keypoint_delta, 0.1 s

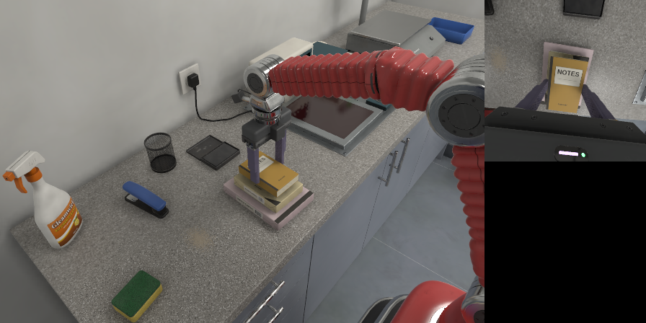R 33 665 718, 0 100 0, 71 0 70, 85. Camera 1677, -3 66 75, 100 5 0

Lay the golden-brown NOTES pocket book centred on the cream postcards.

R500511500504499505495499496
